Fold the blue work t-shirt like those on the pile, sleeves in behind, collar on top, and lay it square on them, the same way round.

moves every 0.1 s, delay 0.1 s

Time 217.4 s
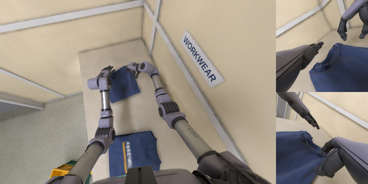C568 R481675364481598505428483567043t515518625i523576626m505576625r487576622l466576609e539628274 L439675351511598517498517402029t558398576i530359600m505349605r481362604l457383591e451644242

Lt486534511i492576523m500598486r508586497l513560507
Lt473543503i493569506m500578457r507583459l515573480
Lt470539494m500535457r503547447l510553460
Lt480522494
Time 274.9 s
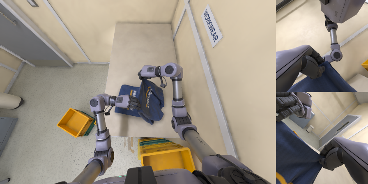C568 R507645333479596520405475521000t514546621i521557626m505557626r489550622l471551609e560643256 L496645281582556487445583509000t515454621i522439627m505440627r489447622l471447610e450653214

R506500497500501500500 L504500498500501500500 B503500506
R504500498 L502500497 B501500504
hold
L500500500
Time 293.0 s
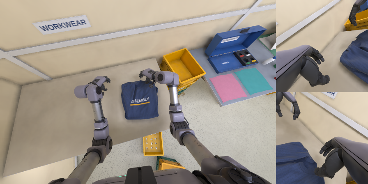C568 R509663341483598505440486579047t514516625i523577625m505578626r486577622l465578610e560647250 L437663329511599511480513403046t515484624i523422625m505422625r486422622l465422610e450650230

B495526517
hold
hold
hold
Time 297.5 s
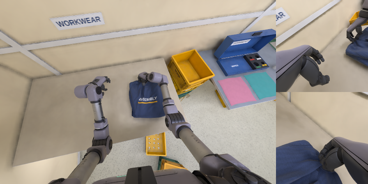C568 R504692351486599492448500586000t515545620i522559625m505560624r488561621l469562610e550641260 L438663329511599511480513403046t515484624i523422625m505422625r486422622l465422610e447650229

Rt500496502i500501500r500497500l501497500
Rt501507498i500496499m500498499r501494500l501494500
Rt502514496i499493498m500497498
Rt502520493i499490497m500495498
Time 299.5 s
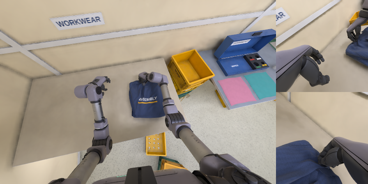C568 R504692351486599492448500586000t514545625i521552626m505551626r489547622l472548609e550641260 L438663329511599511480513403046t515484624i523422625m505422625r486422622l465422610e447650229

Rt509544472
hold
hold
Ri498474486
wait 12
R500495500t509539474
R500490501t507529484i498481491m500487494r500501500l500501500
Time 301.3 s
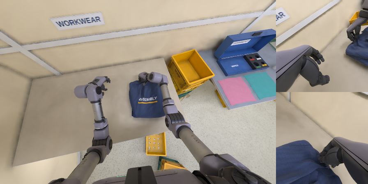C568 R504692351486599492448500586000t512550623i521552626m505553627r489547622l472548609e550641260 L438663329511599511480513403046t515484624i523422625m505422625r486422622l465422610e447650229

R500489501t504506496i500494497m500496497r500505500l498508501
R499490501t503495501i500498499m500497498r500503500l499505500
R499492501t502492501i500501500m500501499r499506500l499507500
R499494501t501497500i500499499m500500499r500502500l500500499
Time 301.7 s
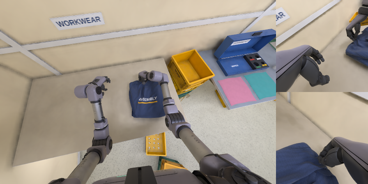C568 R504688352486599492448500586000t514545624i521553626m505552626r489551622l471553610e550641260 L438663329511599511480513403046t515484624i523422625m505422625r486422622l465422610e447650229

Rt501495500i500502500m500503500r500504500l499503500
R499500501t501493500i501506500m500506500r499506500l499505500
Rt501490500i501509500m500509500r499509500
Rt500491500i501509500m500509500r499509500l499506500
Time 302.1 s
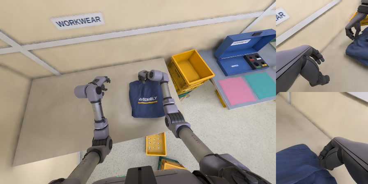C568 R504687352486599492448500586001t515539624i521555626m505555625r488555622l470557609e550640261 L438663329511599511480513403046t515484624i523422625m505422625r486422622l465422610e447650229

Rl499506500
hold
hold
Rt500499500l500501500
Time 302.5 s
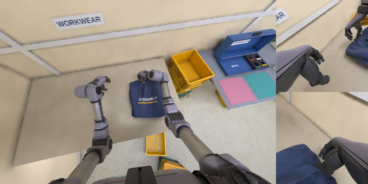C568 R504687352486599492448500586019t515530624i522564626m505564625r488564622l468564609e549640261 L438663329511599511480513403046t515484624i523422625m505422625r486422622l465422610e447650229

Rt500496500i500503500m500503500r500503500l499504500
hold
Ri500503500m500503500r500503500
hold
hold
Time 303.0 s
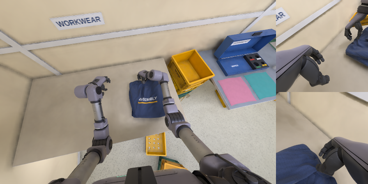C568 R504687352486599492448500586026t515526624i522568626m505568625r487568622l467569609e549640261 L438663329511599511480513403046t515484624i523422625m505422625r486422622l465422610e447650229

Rt500499500i500501500m500501500r500501500l500501500
R499500501t500496500i500503500m500503500r500503500l499503500
Rm500503500
hold
Rt500499500i500501500r500501500
Rt500497500i500504500m500504500r500504500l499504500
R499500500t500497500
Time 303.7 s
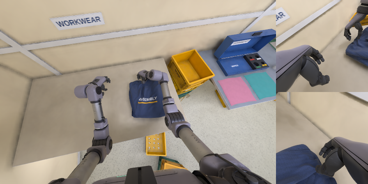C568 R503687352487599492448500586033t515523624i523571626m505571625r487571622l467572609e549640261 L438663329511599511480513403046t515484624i523422625m505422625r486422622l465422610e447650229

Rt500497500
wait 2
Rt500499500i500501500m500501500r500501500
Rt500496500i500504500m500503500r500504500l499503500
Rm500503500
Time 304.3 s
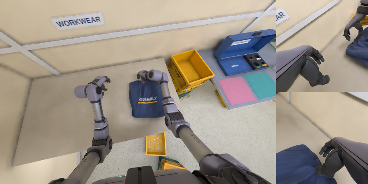C568 R503687352486599492448500586040t515519624i523574626m505575625r487575622l466575609e549640261 L438663329511599511480513403046t515484624i523422625m505422625r486422622l465422610e447650229

R500500501i500502500r500502500
Rt500499500
Rt500497500i500503500m500504500r500503500l499504500
Rt500497500
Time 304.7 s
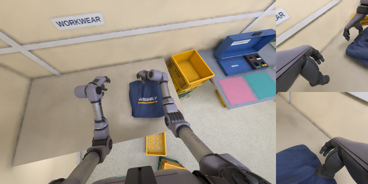C568 R503687353486599492448500586047t515516624i523578626m505578626r486578622l465578609e549640261 L438663329511599511480513403046t515484624i523422625m505422625r486422622l465422610e447650229

Ri500503500r500503500
hold
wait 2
R500502500
R500504500
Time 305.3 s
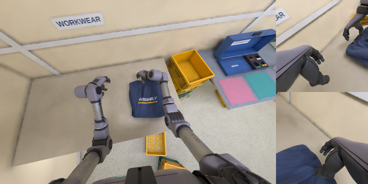C568 R503687353486599492448500586053t515513624i524581626m505581626r486581622l465582610e549640261 L438663329511599511480513403046t515484624i523422625m505422625r486422622l465422610e447650229

R500506500
R500508500
R500509500
R500509500
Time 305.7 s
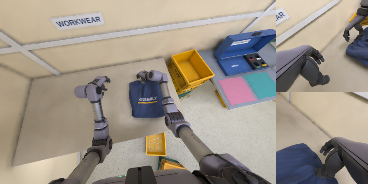C568 R503689353486599492448500586053t515513624i524581626m505581626r486581622l465582610e549640261 L438663329511599511480513403046t515484624i523422625m505422625r486422622l465422610e447650229

R499508499
R499509500
R500510500
R501509500
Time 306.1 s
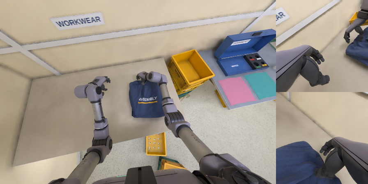C568 R503694353486599492448500586053t515513624i524581626m505581626r486581622l465582610e549640262 L438663329511599511480513403046t515484624i523422625m505422625r486422622l465422610e447650229

R501506500
hold
Rt500499500
hold
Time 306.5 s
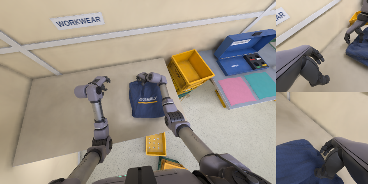C568 R503695353486599492448500586054t515512624i524581626m505581626r486581622l465582610e549640262 L438663329511599511480513403046t515484624i523422625m505422625r486422622l465422610e447650229

Rt500502500i500498500m500498500r500498500l500499500
R499501499t500505500r500495500l501496500
Rt501515498i499493499m500496499r501494500l501494500
Rt500502500i500499500m500499500r500499500l500499500
Rt500499500i500499500m500499500r500499500l500500499
R499501500t499497501m500498500l500499500
